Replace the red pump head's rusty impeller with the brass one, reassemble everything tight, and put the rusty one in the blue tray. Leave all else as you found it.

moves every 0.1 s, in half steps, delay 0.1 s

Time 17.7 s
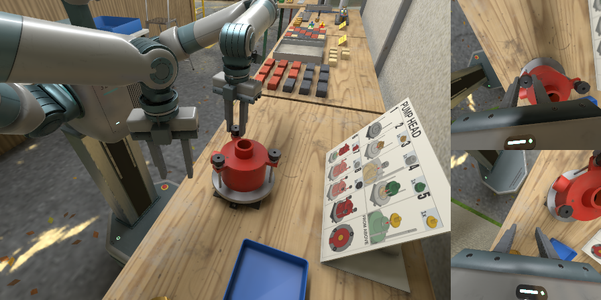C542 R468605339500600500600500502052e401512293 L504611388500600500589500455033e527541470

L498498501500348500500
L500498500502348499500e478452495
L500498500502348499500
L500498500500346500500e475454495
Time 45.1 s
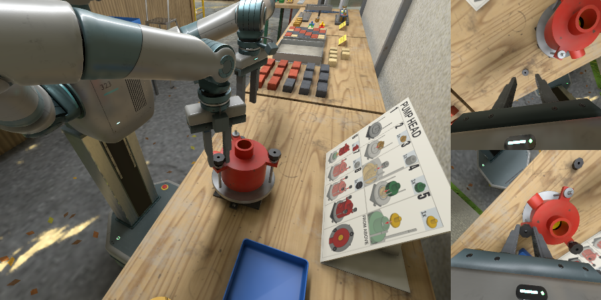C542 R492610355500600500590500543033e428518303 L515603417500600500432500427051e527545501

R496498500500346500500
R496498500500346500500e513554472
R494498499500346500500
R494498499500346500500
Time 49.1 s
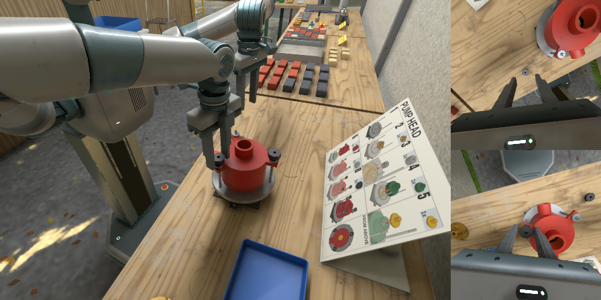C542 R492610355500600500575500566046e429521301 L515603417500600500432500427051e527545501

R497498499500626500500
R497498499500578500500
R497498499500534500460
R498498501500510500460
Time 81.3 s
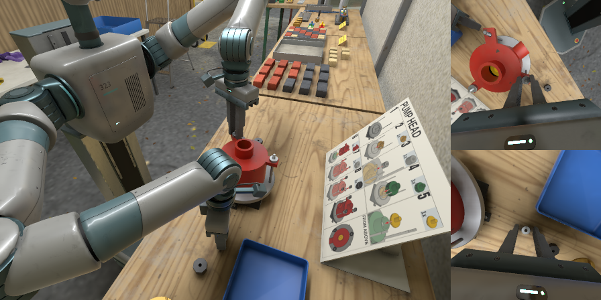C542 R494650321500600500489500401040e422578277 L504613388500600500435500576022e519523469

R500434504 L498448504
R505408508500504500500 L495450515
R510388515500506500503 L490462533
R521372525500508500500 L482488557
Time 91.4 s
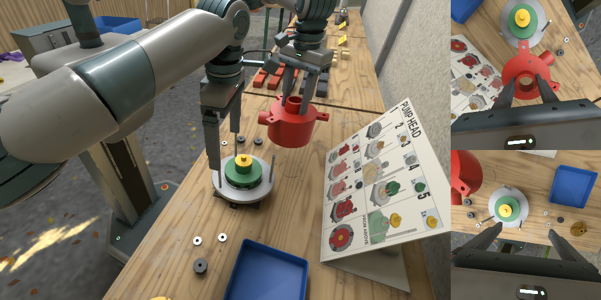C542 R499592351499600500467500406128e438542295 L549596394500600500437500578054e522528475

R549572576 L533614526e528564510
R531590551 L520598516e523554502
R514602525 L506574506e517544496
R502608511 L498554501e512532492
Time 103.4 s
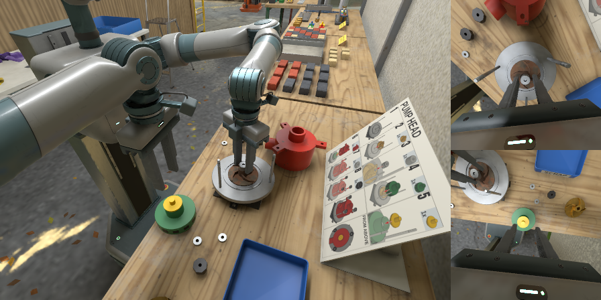C542 R462603335500600501465501406050e406551274 L510628367500600500557500418037e529558449

L499498503500644500500
L499498503500644500500e502520496
L498498501498644501500
L498498501498638501500
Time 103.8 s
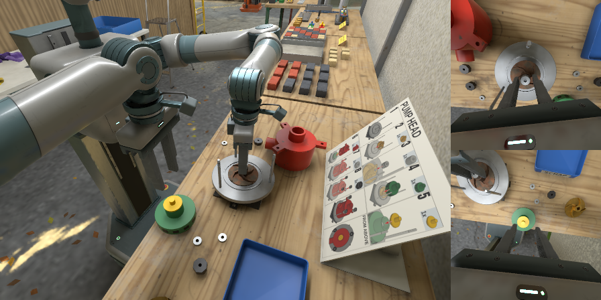C542 R462603335500600501465501406050e406551274 L509628367500600501476501403037e529562449

L499498503500598500500e501510497
L499498503500552500463
L499498503500518500500
hold
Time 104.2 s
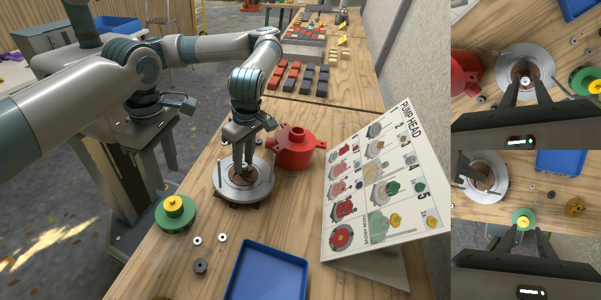C542 R462603335500600501465501406050e406551274 L510628367500600501430501428025e529563449

hold
hold
hold
L496498500498452501500
L496498500497406499500
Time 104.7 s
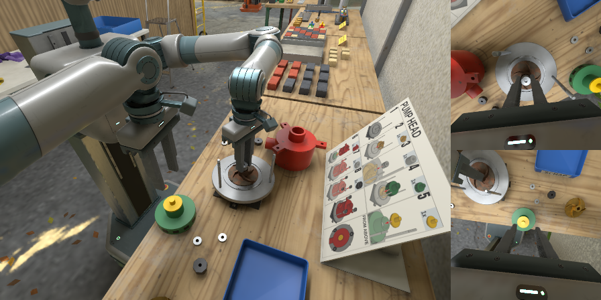C542 R462603335500600500465500406050e406551274 L510628367500600501430501429024e529563449

L496498500497370499500e498488501
L496498500499358498500
L496498500500354500500
L496498500500352500500e496482498
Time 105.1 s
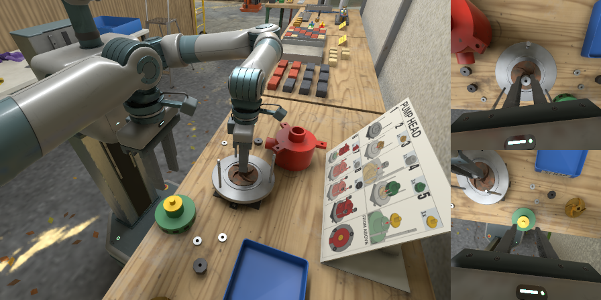C542 R462603335500600500465500406050e406551274 L510628367500600500494500400024e529562450

L494498499500352500500
L496498498500352500500
L496498498500354500500e495480496
L496498498500354500500
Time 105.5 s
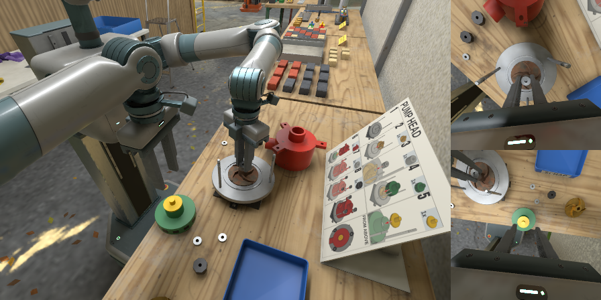C542 R462603335500600500465500406050e406551274 L510628367500600500571500429024e529559450

L496498498500352500500
L496498498499352498500e493476497
L496498498499352498500
L496498498499354498500e491474494
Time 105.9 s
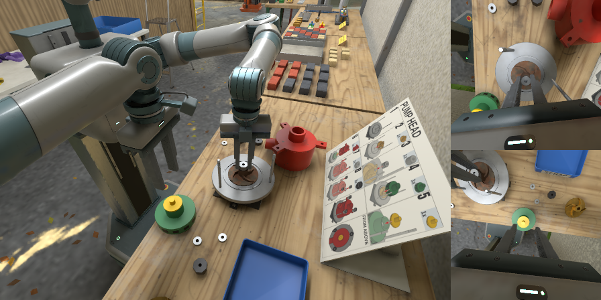C542 R462603335500600500465500406050e406551274 L510628368500600500600500506024e528555450

L498498497499354498500
L498498497499352498500e491472497
L499498498499352498500
L499498498499352498500e490468495
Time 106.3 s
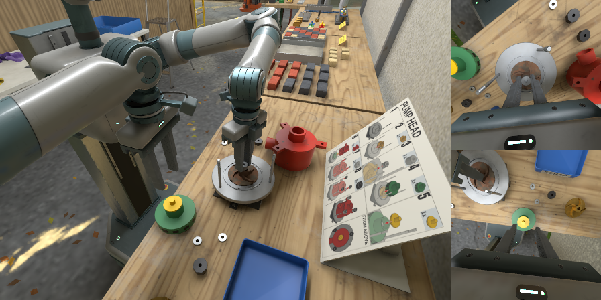C542 R462603335500600500465500406050e406551274 L510628367500600500561500579024e527550450

L499498498499352498500
L499498498499352498500e486464493
L499498498499352498500
L499498498499352498500
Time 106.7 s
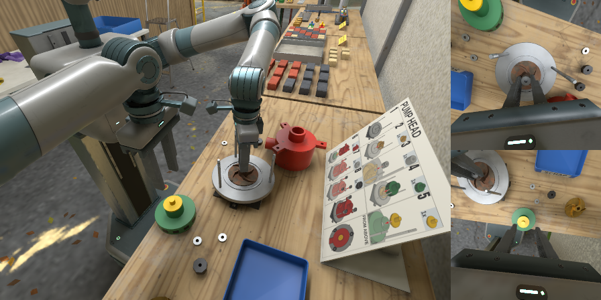C542 R462603335500600500465500406050e406551274 L509628367500600500481500598024e525545450

L499498498502356499500e484466489
L500498500500396500500
L498498501500448500513
L498498501500516500500
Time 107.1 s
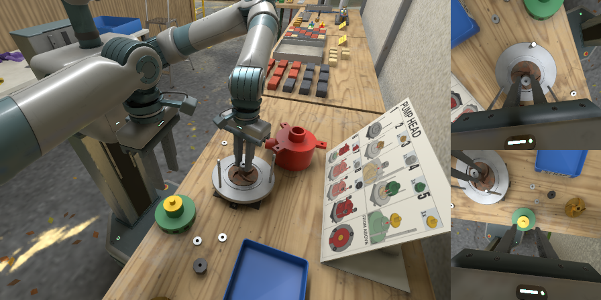C542 R462603335500600500465500406050e406551274 L510627367500600500421500561024e523539449

L498498501500570500500
L499498503500612500500e512530500
L499498503500634500500
L499498503500644500500
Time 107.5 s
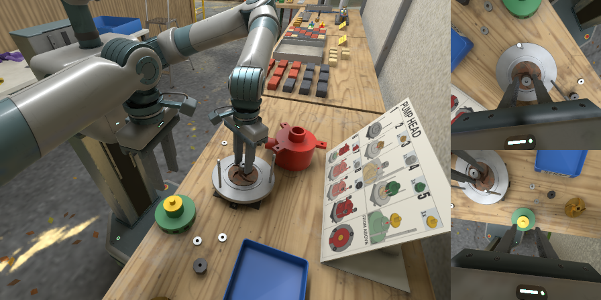C542 R462603335500600501465501406050e406551274 L510627367500600500451500587037e524541449

L499498503500646500500e513536501
L499498503500646500500
L499498503500644500500
L497500502500644500500e509532499
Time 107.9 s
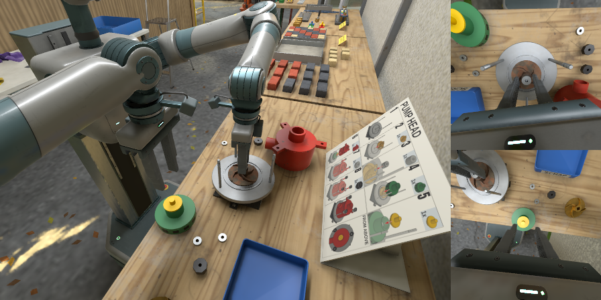C542 R462603335500600501465501406050e406551274 L510627367500600500533500594037e526547449

L499500503500644500500
L499500503500646500500
L499498503500646500500e507528500
L499498503500644500500
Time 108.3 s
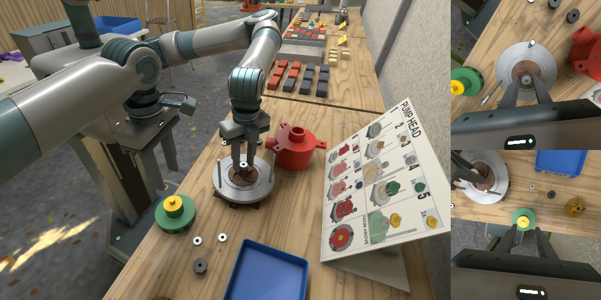C542 R462603335500600501465501406050e406551274 L509628367500600500593500538037e527552450

L499498503500644500500
L499498503500644500500e506526498
L499498503500646500500
L499500503500646500500e504520500
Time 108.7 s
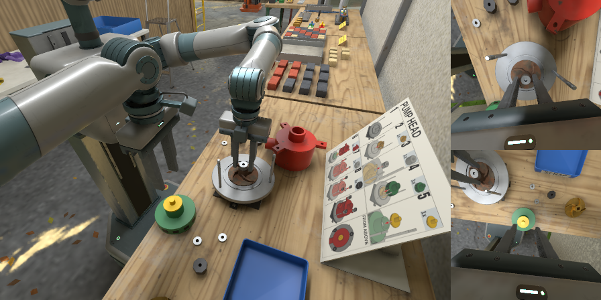C542 R462603335500600501465501406050e406551274 L510627367500600500590500456037e528556450

L497500502500644500500
L498498501498644501500
L498498501498644501500e503522498
L499498503500646500500
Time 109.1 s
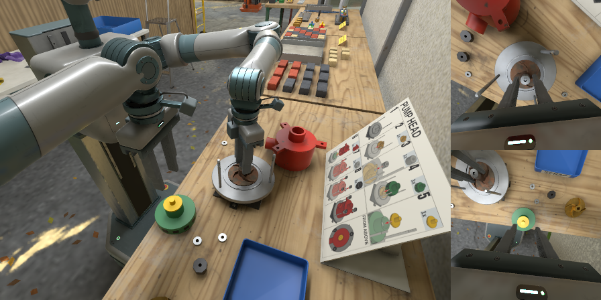C542 R462603335500600501465501406050e406551274 L509627367500600500526500403037e529560449

L499498503500646500500
L498498504500634500500e501518494
L499498503500592500500
L499498503500548500463
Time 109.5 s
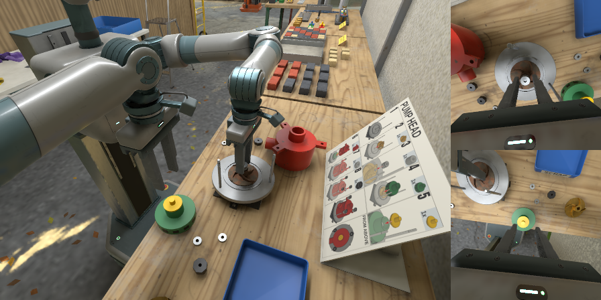C542 R462603335500600501465501406050e406551274 L509628367500600501448500415037e529563449

hold
hold
hold
L497498499498500501500
hold
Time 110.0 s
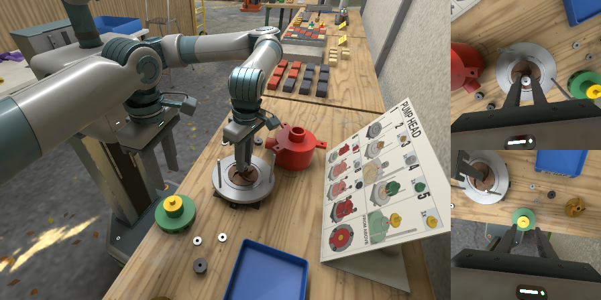C542 R462603335500600500465500406050e406551274 L510627367500600501437501422024e529563449

hold
L497498499497452499500
L497498499497404499500e498490501
L497498499497368499500
L497498499497358499500
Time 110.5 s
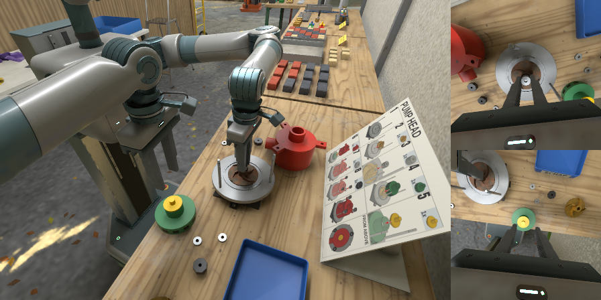C542 R462603335500600500465500406050e406551274 L510627367500600501464501407024e529563449

L497498499499354498500e497484499
L497498499499354498500
L497498499499352498500e495478496
L496498498499352498500
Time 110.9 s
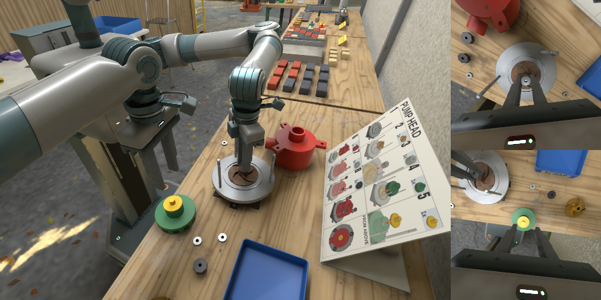C542 R462603335500600500465500406050e406551274 L510627367500600501545500411024e529560450

L496498498499352498500e496478500
L496498498499352498500
L496498498499352498500e494476499
L496498498499354498500
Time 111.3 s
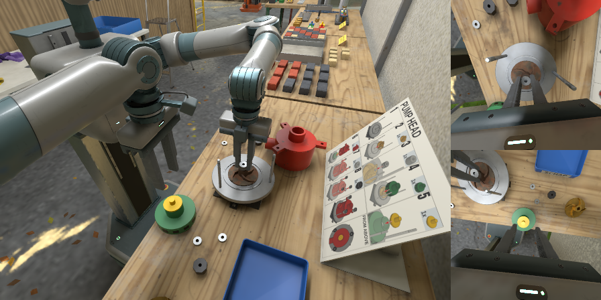C542 R462603335500600500465500406050e406551274 L510627367500600501597500475024e528556450

L496498498499354498500e492474495
L497498499499352498500
L499498498499352498500
L499498498499352498500e491472497
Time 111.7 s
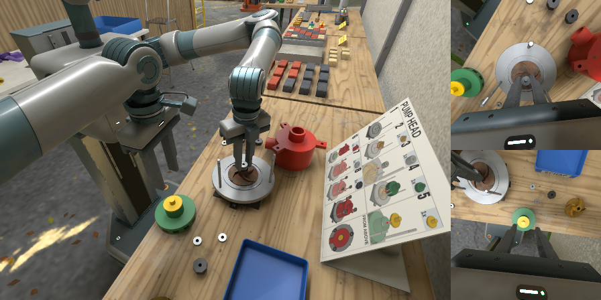C542 R462603335500600500465500406050e406551274 L510627367500600501583500556024e527552450

L499498498499352498500
L499498498499352498500
L499498498499352498500e488470493
L499498498501350497500
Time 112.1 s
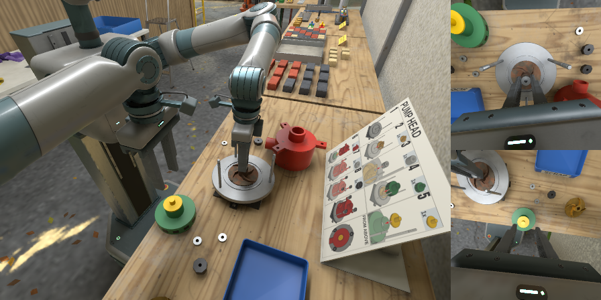C542 R462603335500600500465500406050e406551274 L510627367499600500513500599024e526547450

L499498498501348497500e484462489
L499498498502346499500
L499498498500358500500e482462490
L497498499500400500500
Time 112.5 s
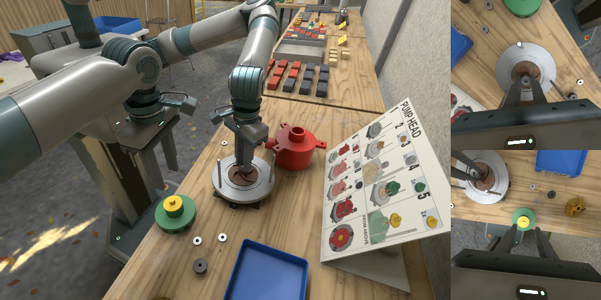C542 R462603335500600500465500406050e406551274 L510627367500600500433500574024e524541449

L497498499500454500513
L497498499500520500500
L499498503500574500500
L500498504500614500500
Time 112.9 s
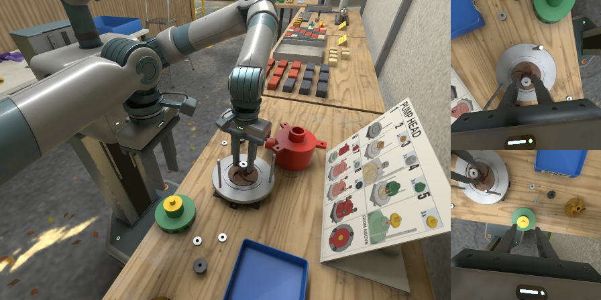C542 R462603335500600501465501406050e406551274 L509627367500600500419500558037e522538448

L500498504500636500500e516538502
L499498503500644500500
L498498501500646500500e512534500
L498500501500646500500
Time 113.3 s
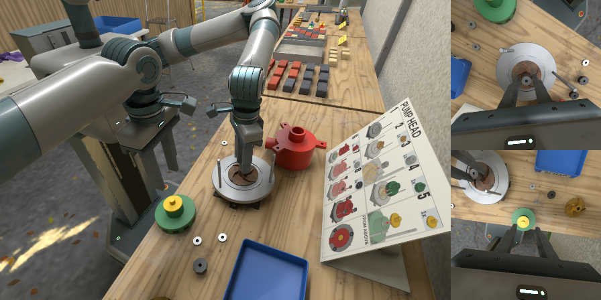C542 R462603335500600500465501406050e406551274 L510627367500600500483500598037e525544449

L499500503500646500500e510532501
L499500503500646500500
L499498503500644500500
L499498503500644500500e508528502
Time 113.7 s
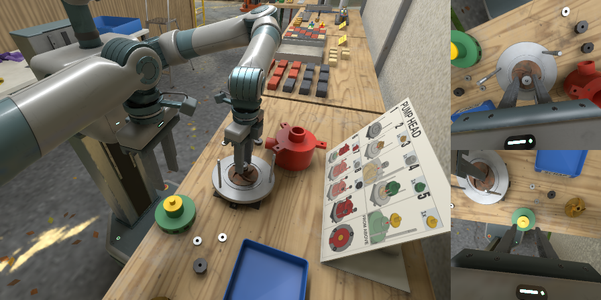C542 R462603335500600501465501406050e406551274 L509627367500600500563500578037e526549449

L499498503500644500500
L499498503500644500500
L498498504500646500500e506528498
L499498503500646500500
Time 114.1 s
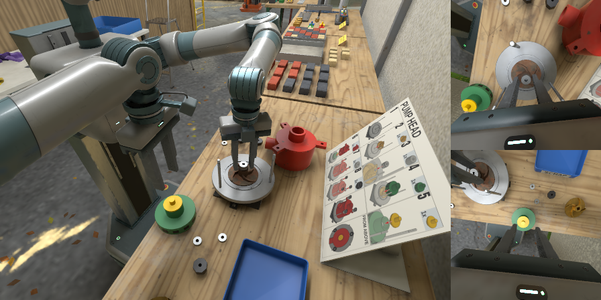C542 R462603335500600501465501406050e406551274 L509627367500600500600500505037e528554450

L499498503500646500500e504522500
L499500503500644500500
L499498503500644500500
L497500502500644500500e503522498
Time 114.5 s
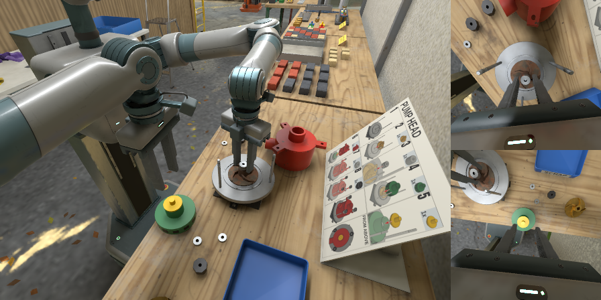C542 R462603335500600501465501406050e406551274 L510627367500600500570500428037e529558450

L498498501500644500500
L499498503500646500500
L499498503500646500500e502520496
L499498503498632501500
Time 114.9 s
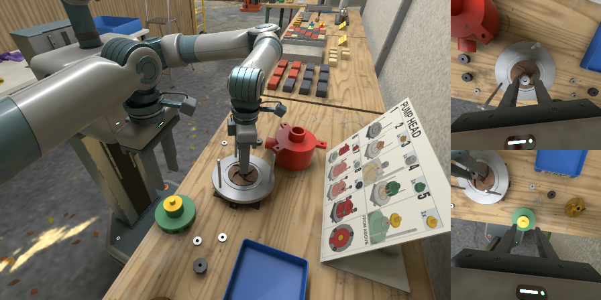C542 R462603335500600501465501406050e406551274 L509627367500600500492500400037e529561449

L499498503498588501500
L499498503500544500463
hold
hold
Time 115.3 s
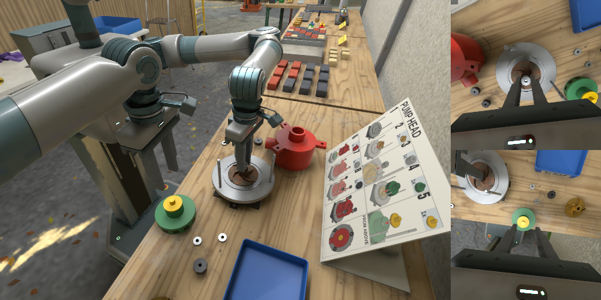C542 R462603335500600500465500406050e406551274 L510627367500600500446500416024e530564450

hold
hold
hold
L496498500500454500500e499496498
L496498500500408500500
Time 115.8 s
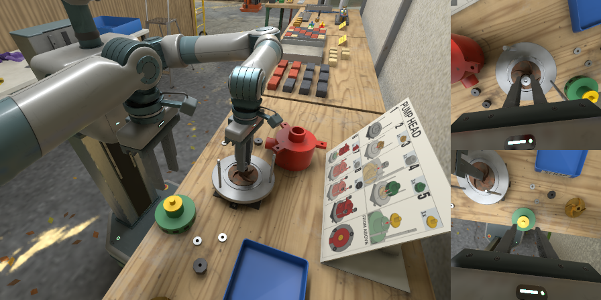C542 R462603335500600500465500406050e406551274 L510627367500600501446500416024e529563449

L496498500499372498500e497484499
L496498500499360498500
L496498500499354498500e496480498
L497498499500352500500
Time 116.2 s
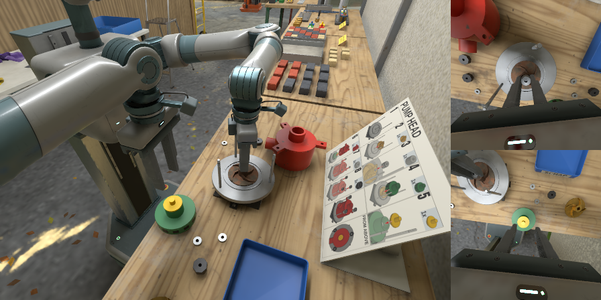C542 R462603335500600500465500406050e406551274 L510627367500600500513500401024e529561450

L496498498500350500500e495480496
L496498498500350500500
L496498498500350500500e493474497
L496498498499350498500
